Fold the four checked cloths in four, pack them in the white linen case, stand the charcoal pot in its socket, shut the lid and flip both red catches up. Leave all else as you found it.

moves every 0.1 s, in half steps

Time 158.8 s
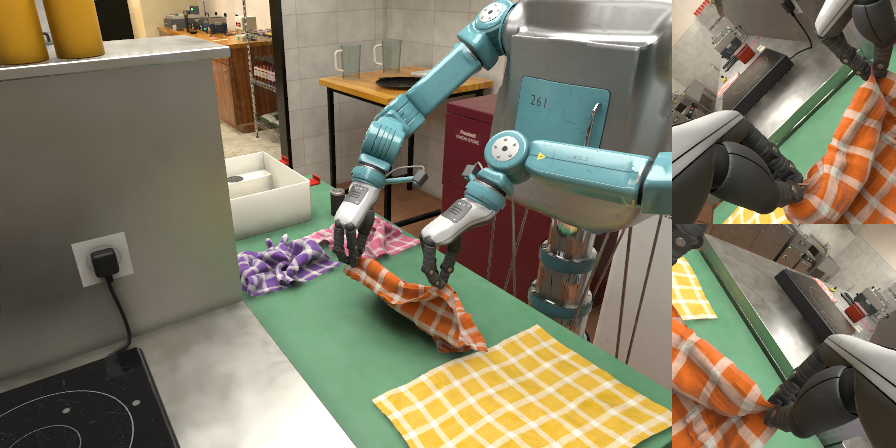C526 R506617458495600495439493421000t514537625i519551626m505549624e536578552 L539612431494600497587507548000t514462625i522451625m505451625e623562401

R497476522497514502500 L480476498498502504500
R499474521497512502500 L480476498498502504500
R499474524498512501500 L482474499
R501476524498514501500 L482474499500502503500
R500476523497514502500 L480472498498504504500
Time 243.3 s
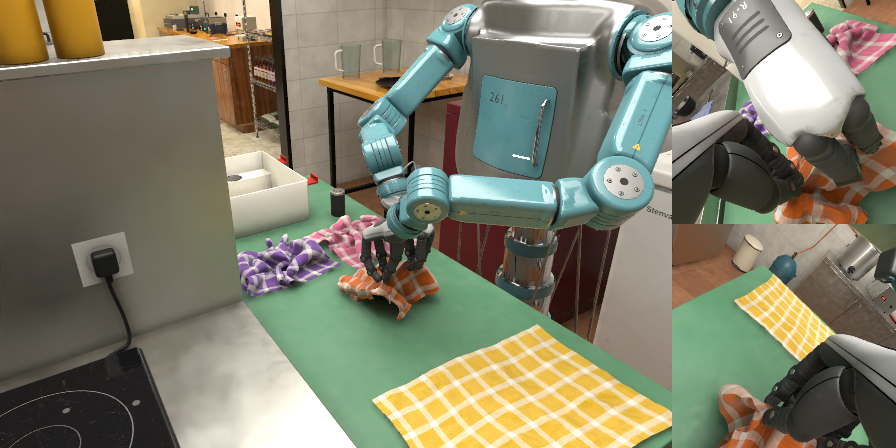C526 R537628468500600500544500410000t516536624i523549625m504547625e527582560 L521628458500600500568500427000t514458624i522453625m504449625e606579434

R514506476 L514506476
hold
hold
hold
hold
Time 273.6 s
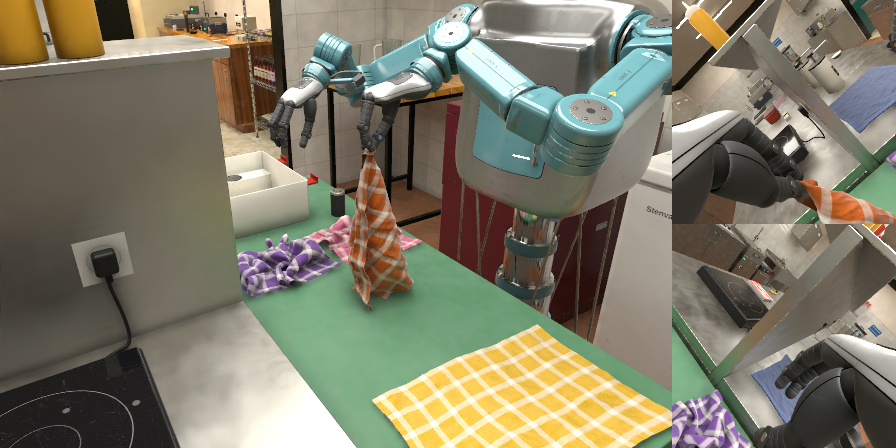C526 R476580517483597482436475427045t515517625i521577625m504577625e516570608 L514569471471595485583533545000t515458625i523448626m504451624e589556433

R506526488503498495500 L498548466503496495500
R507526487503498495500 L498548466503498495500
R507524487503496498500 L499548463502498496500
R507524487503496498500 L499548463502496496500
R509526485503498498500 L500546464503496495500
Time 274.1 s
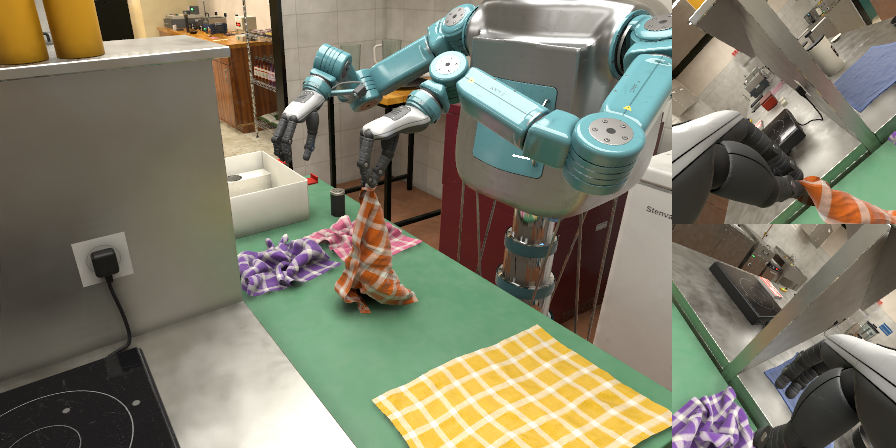C526 R478587514487598485437480425045t515517625i521577625m504577625e516572605 L514582462476596486583528548000t515458625i523448626m504451624e596562429

R509526485503498498500 L498542466503498495500
R507524487503496498500 L500540467502498496500
R506522485503496498500 L500538467502498496500
R508522484505498496500 L498536468502500496500
R508522484505498496500 L498534468502500496500
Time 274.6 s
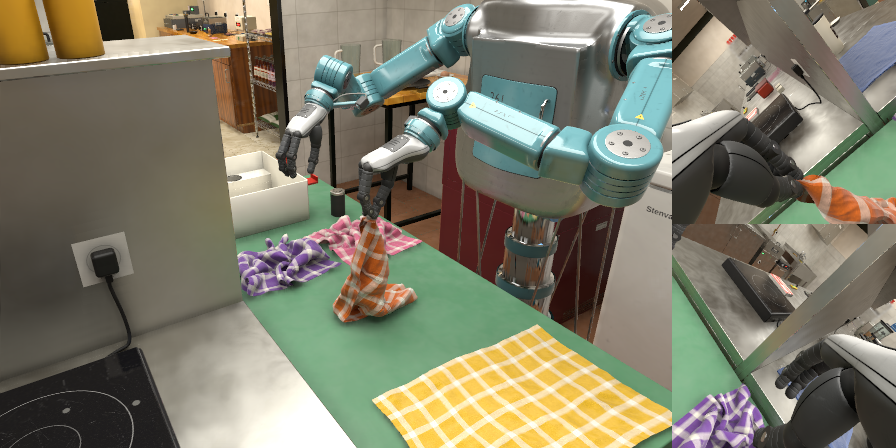C526 R480593510490599488439484423045t515517625i521577625m504577625e517574601 L514593453480597488583523550000t515458625i523448626m504451624e602565427

R509522483503498498500 L500534467502500496500
R509524483503498498500 L498534468502500496500
R508524481503498498500 L498534468503500498500
R508522478503498498500 L500534467505500496500
R510524477505498496500 L498534466502500496500
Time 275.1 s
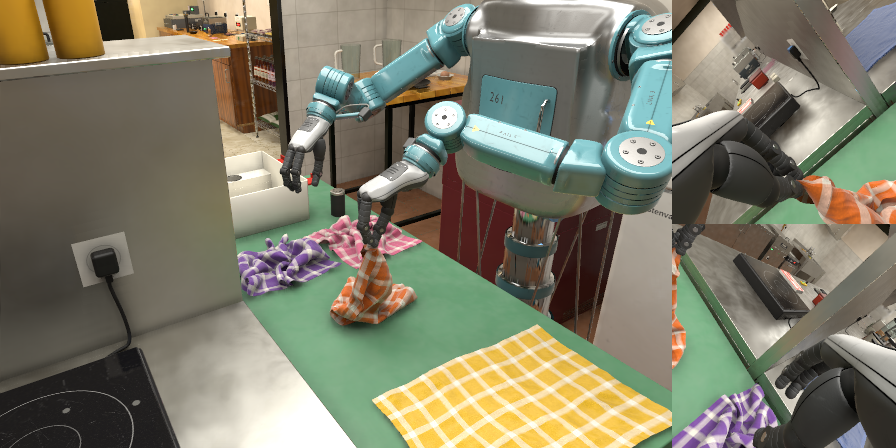C526 R482599505492599491440488421045t515517625i521577625m504577625e517576596 L514602445484598491584518551000t515458625i523448626m504451625e606567425

R511524479505498496500 L498534466502500496500
R510524477503498498500 L498534466502500496500
R511522476503496498500 L498532466502500496500
R511522476 L498532466502500496500
R512522473503498498500 L499532463502500496500
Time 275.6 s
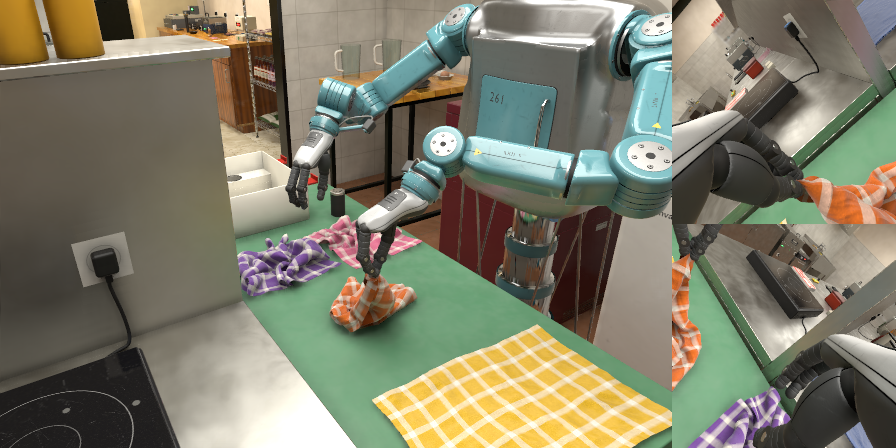C526 R485605499495600494441492419045t515517625i521577625m504577625e518578590 L514611436488599492585514551000t515458625i523448626m504451625e609569425

R512524473505498496500 L499532463503500498500
R512522473 L499532463503500498500
R512524473503498498500 L499530463502500496500
R513524472505498496500 L499530463502500496500
R512522470503498498500 L499530463502500496500
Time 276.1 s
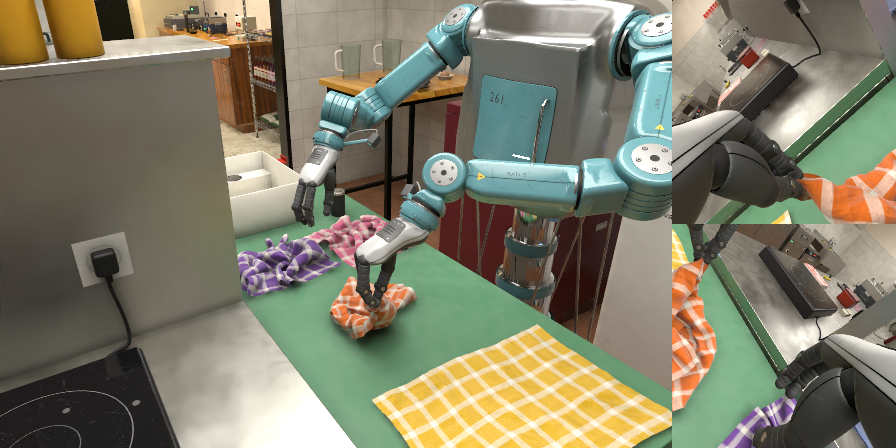C526 R489612492498600498443497418045t515517625i521577625m504577625e519580582 L513619426492600495585510551000t515458625i523448626m504451625e610569424

R512524470503498498500 L497530461502500496500
R513524472504498499500 L497526464503500498500e494494499
R508514481 L498516478
R502504493500498500500 L501506492
hold
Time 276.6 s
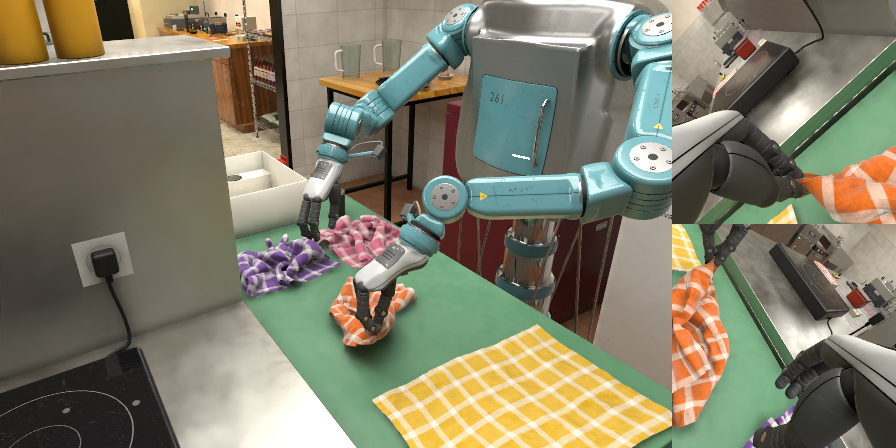C526 R491616486499600500444500417045t515517625i521577625m504577625e521581576 L513625419494600497586507551000t515458625i523448626m504451625e610569424

hold
hold
R497494510 L499482506
R495490519498500501500 L500464513498502501500
R493488523 L498454517497502502500
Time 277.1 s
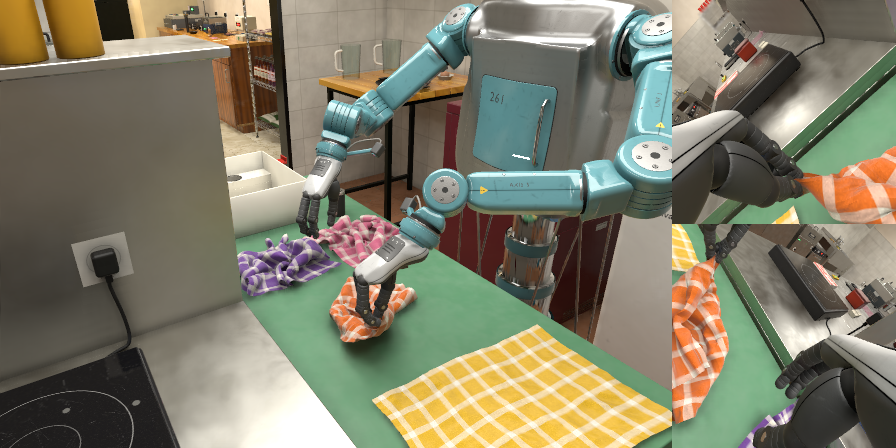C526 R490615488499600500444499417045t515517625i521577625m504577625e520581578 L513621420493600496586508551000t515458625i523448626m504451625e610568424

R493488523498500501500 L496456518497502505500
R493486523497500502500 L495458517497504505500
R493488523 L496460518498504504500
R493488526497500500500 L496460521498502504500
R493486526497500500500 L496462521498502504500
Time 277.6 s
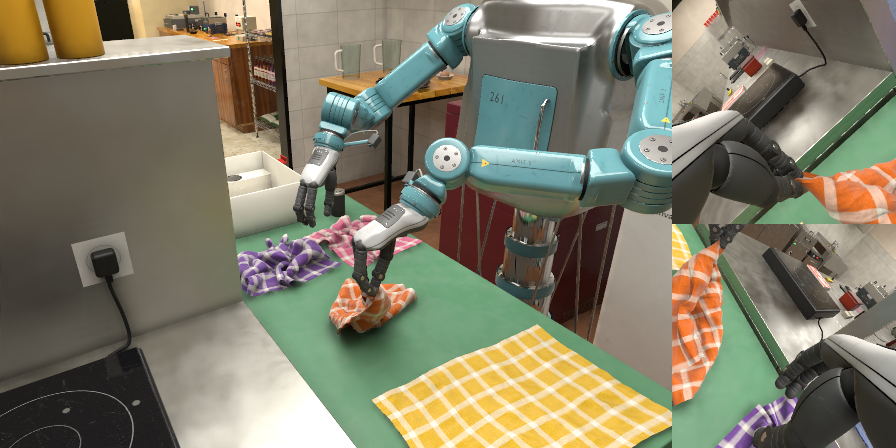C526 R489612494498600497444496417045t515517625i521577625m504577625e519580585 L512610425489599494587513548000t515458625i523448626m504451625e610566422

R493486526497500502500 L493462521498504504500
R494488525 L493464521498504504500
R494488525498500501500 L494466525498502504500e492486496
R491488525497500500500 L494468525497502502500
R493488526496500501500 L493468523497502502500
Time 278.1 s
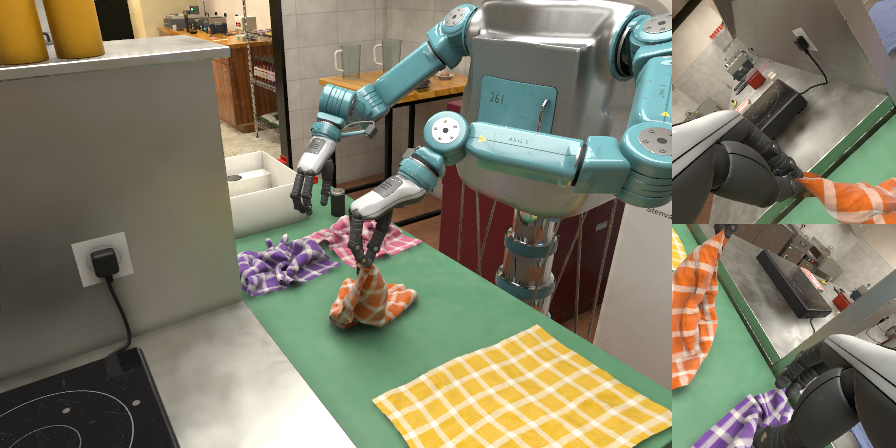C526 R487608501496600495444494417045t515517625i521577625m504577625e519579592 L510601431485599492587517546000t515458625i523448626m504451625e608563421

R493488526 L491468525498504504500
R493488526498500501500 L491470525498504504500
R493488526 L493470526498504504500
R494488528500498500500 L491472527498502504500
R494488531500496500500 L491470530498502504500
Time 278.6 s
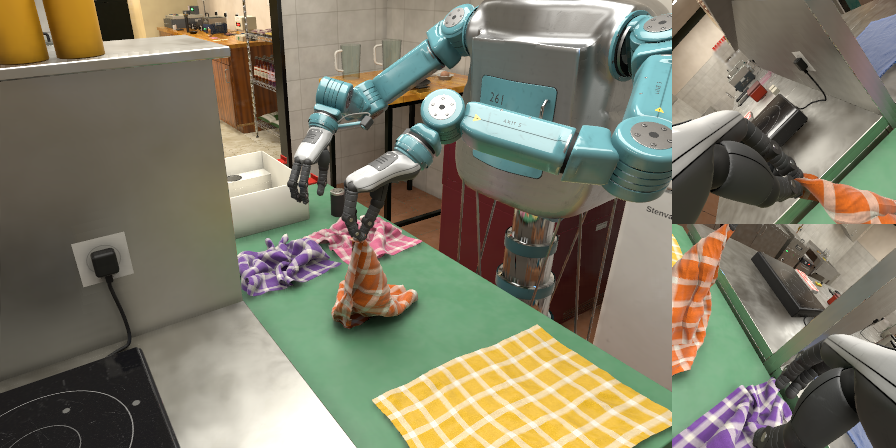C526 R485605508496600493445492417045t515517625i521577625m504577625e519578599 L508593437481598490588521543000t515458625i523448626m504451625e605561422

R494486531500496500500 L489470531498502504500
R492486532500496500500 L488470533498502504500
R493488533500496500500 L489472534498502504500
R495488532500496500500 L487474536498502504500
R494488531500496500500 L487476536497502505500
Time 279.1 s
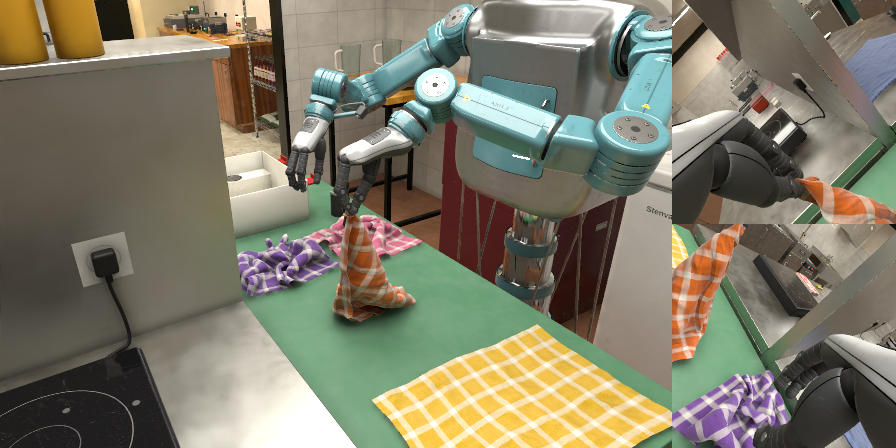C526 R483602516496600493448491415045t515517625i521577625m504577625e519574607 L505585446477597489588525541000t515458625i523448626m504451625e600559425

R494488531500496500500 L486478537498504507500
R495488527500496500500 L486484537
R497490525500496500500 L483488536498502504500e477492516
R496490524500496500500 L483492536498502504500
R496492521500496500500 L483496536
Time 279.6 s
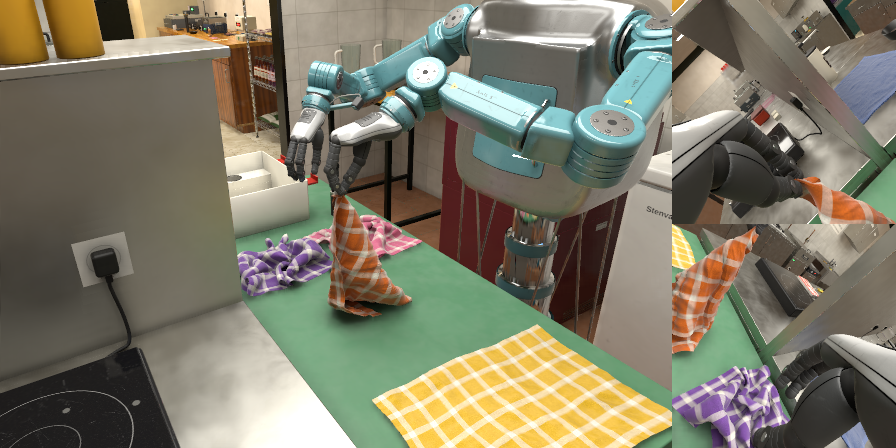C526 R482599524496600492451491413045t515517625i521577625m504577625e519571614 L500581456473595488587530538000t515458625i523448626m504451625e594558429

R498492520502496499500 L483500536500502500500
R498492517500496500500 L482500535500502500500
R498492517500496500500 L482500535
R498494517500496500500 L481500538500502500500
R498492517500494500500 L481502538
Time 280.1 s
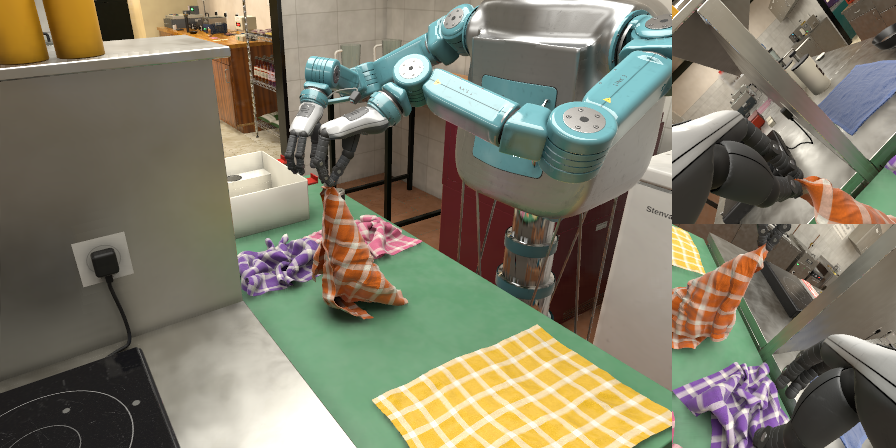C526 R481597528496600492455491411045t515517625i521577625m504577625e520568618 L496581466473595488588530537000t515458625i523448626m504451625e587558436

R498494514 L480502539498502501500
R499494511500496500500 L479502537
R499494511500496500500 L479502537501502502500e477494526
R499494511500496500500e500486513 L479504537
R502496509500496500500 L479504537500502500500
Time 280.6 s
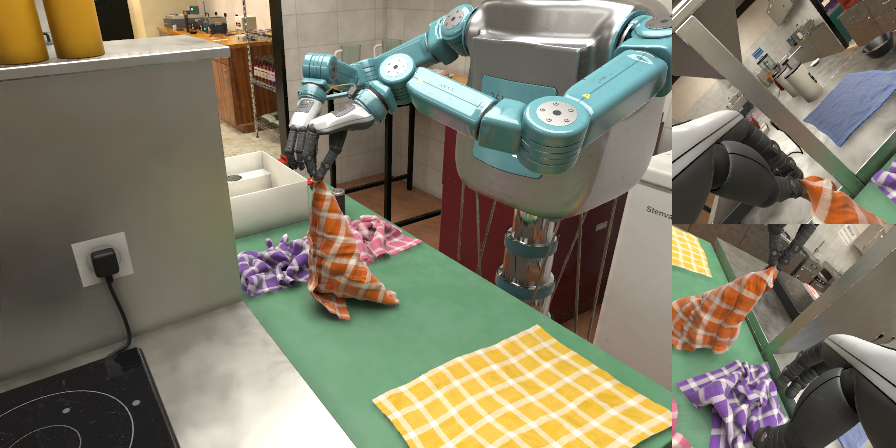C526 R481595532496600492458491410045t515517625i521577625m504577625e520566622 L490582476472595488588530536000t515458625i523448626m504451625e581558444

L487502526500502500500
R500500503
hold
hold
R500500500
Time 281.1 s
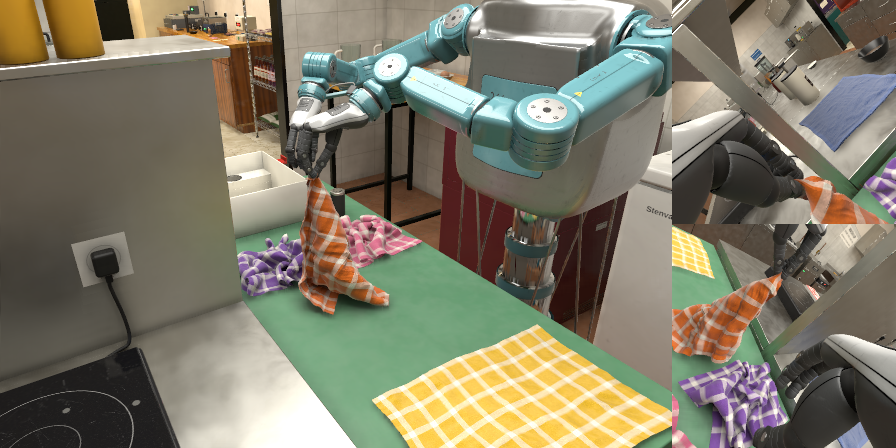C526 R481595532496600492459491409045t515517625i521577625m504577625e520565622 L488582479472595489589530535000t515458625i523448626m504451625e579557446

hold
hold
hold
hold
hold
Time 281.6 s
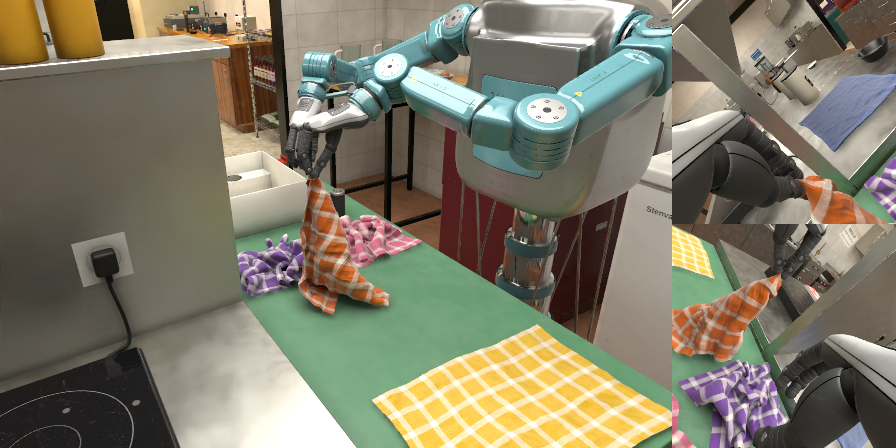C526 R481595532496600492459491409045t515517625i521577625m504577625e520565622 L488582479472595489589530535000t515458625i523448626m504451625e579557446

hold
hold
hold
hold
hold
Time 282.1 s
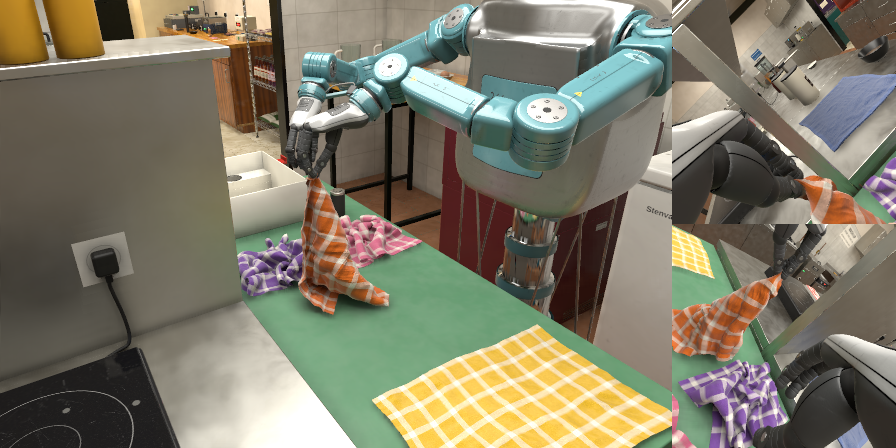C526 R481595532496600492459491409045t515517625i521577625m504577625e520565622 L488582479472595489589530535000t515458625i523448626m504451625e579557446

hold
hold
hold
hold
hold
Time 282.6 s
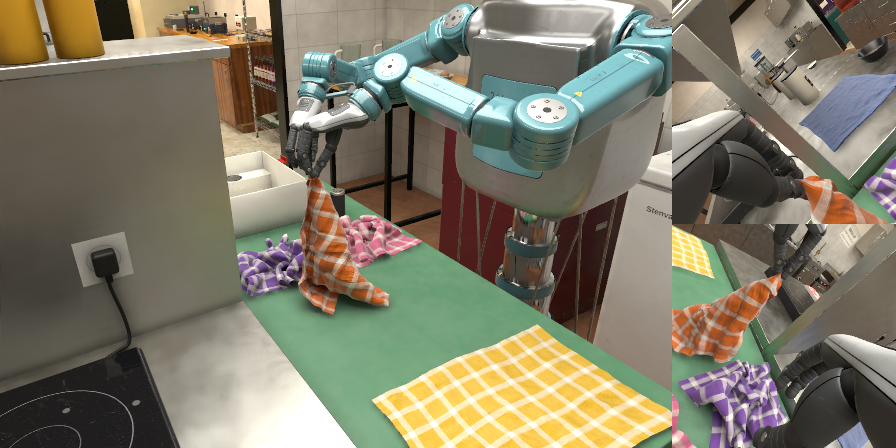C526 R481595532496600492459491409045t515517625i521577625m504577625e520565622 L488582479472595489589530535000t515458625i523448626m504451625e579557446

hold
hold
hold
hold
hold
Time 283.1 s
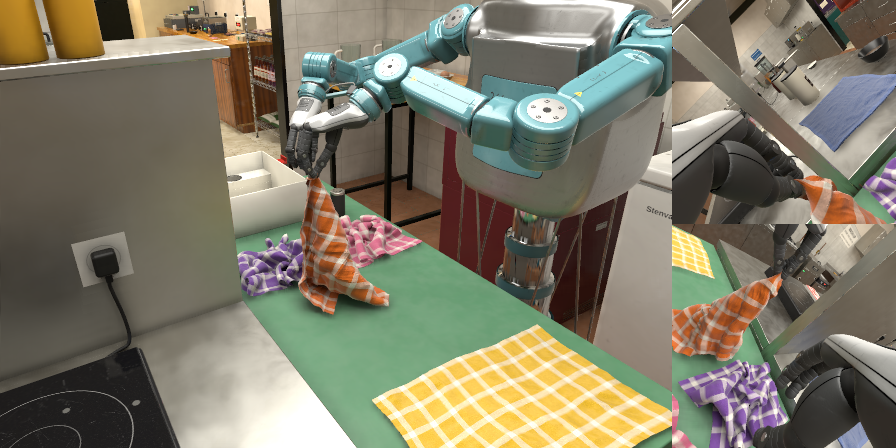C526 R481595532496600492459491409045t515517625i521577625m504577625e520565622 L488582479472595489589530535000t515458625i523448626m504451625e579557446

hold
hold
hold
hold
hold
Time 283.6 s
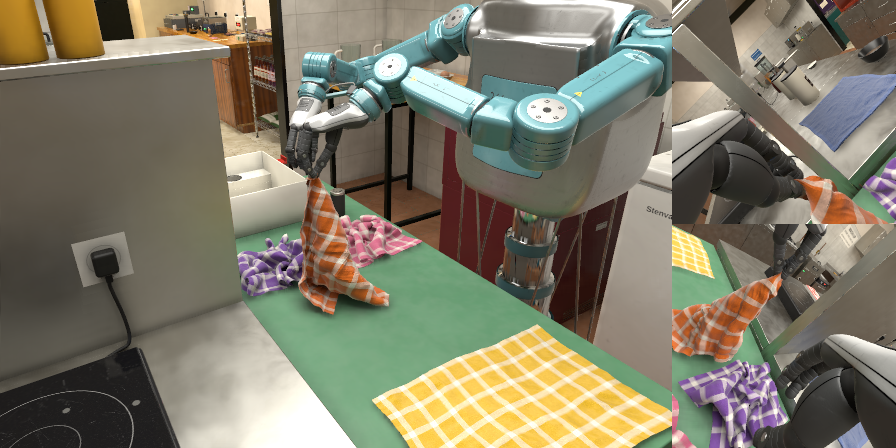C526 R481595532496600492459491409045t515517625i521577625m504577625e520565622 L488582479472595489589530535000t515458625i523448626m504451625e579557446

hold
hold
hold
hold
hold
